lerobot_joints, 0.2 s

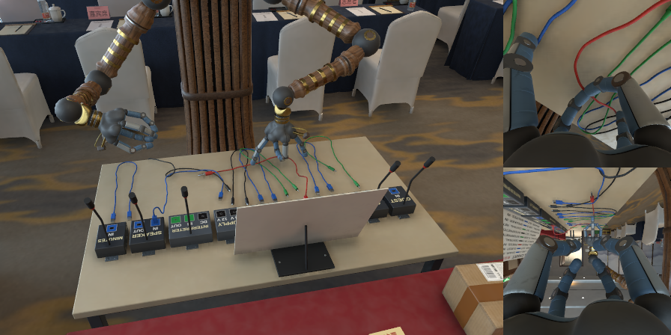R joints 88 40 -78 101 103 -98 -121, 535 -313 220, -1 88 -48, -71 34 62, 38, tips 0 -29 179, 29 0 179, 0 29 179, -29 0 178. L joints 54 72 -122 120 57 -73 -99, 487 189 27, 1 -1 -100, 100 9 1, 0, tips 0 7 161, 116 0 177, 0 -7 161, -115 0 177. Torso joints 384. Base. Camera 1768 -180 965, -79 15 -60, 19 98 0
{"right_j1.pos": 88.5, "right_j2.pos": 39.7, "right_j3.pos": -78.2, "right_j4.pos": 101.4, "right_j5.pos": 102.9, "right_j6.pos": -98.1, "right_j7.pos": -120.9, "right_grip.pos": 20, "right_thumb_x.pos": 0.0, "right_thumb_y.pos": -28.9, "right_thumb_z.pos": 178.9, "right_index_x.pos": 28.8, "right_index_y.pos": -0.3, "right_index_z.pos": 179.2, "right_middle_x.pos": 0.0, "right_middle_y.pos": 28.9, "right_middle_z.pos": 178.8, "right_ring_x.pos": -29.2, "right_ring_y.pos": -0.1, "right_ring_z.pos": 178.5, "left_j1.pos": 54.3, "left_j2.pos": 71.9, "left_j3.pos": -122.3, "left_j4.pos": 119.7, "left_j5.pos": 56.6, "left_j6.pos": -72.7, "left_j7.pos": -99.2, "left_grip.pos": 0, "left_thumb_x.pos": 0.0, "left_thumb_y.pos": 7.1, "left_thumb_z.pos": 161.1, "left_index_x.pos": 116.4, "left_index_y.pos": 0.0, "left_index_z.pos": 177.0, "left_middle_x.pos": -0.4, "left_middle_y.pos": -7.0, "left_middle_z.pos": 161.1, "left_ring_x.pos": -115.5, "left_ring_y.pos": 0.1, "left_ring_z.pos": 177.1, "t1.pos": 383.9, "forward.pos": 0.0, "left.pos": 0.0, "turn_left.pos": 0.0}

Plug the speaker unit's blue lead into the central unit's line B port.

{"right_j1.pos": 88.4, "right_j2.pos": 39.7, "right_j3.pos": -78.2, "right_j4.pos": 101.4, "right_j5.pos": 102.9, "right_j6.pos": -98.1, "right_j7.pos": -120.9, "right_grip.pos": 20, "right_thumb_x.pos": 0.0, "right_thumb_y.pos": -29.1, "right_thumb_z.pos": 178.7, "right_index_x.pos": 29.4, "right_index_y.pos": -0.1, "right_index_z.pos": 178.8, "right_middle_x.pos": 0.0, "right_middle_y.pos": 29.3, "right_middle_z.pos": 178.7, "right_ring_x.pos": -29.3, "right_ring_y.pos": -0.2, "right_ring_z.pos": 178.4, "left_j1.pos": 57.4, "left_j2.pos": 72.6, "left_j3.pos": -124.6, "left_j4.pos": 120.1, "left_j5.pos": 55.7, "left_j6.pos": -71.1, "left_j7.pos": -101.0, "left_grip.pos": 0, "left_thumb_x.pos": 0.0, "left_thumb_y.pos": -3.2, "left_thumb_z.pos": 152.4, "left_index_x.pos": 115.7, "left_index_y.pos": 0.0, "left_index_z.pos": 177.4, "left_middle_x.pos": -0.4, "left_middle_y.pos": 9.6, "left_middle_z.pos": 147.6, "left_ring_x.pos": -115.7, "left_ring_y.pos": 0.1, "left_ring_z.pos": 177.5, "t1.pos": 383.9, "forward.pos": 0.0, "left.pos": 0.1, "turn_left.pos": 0.0}
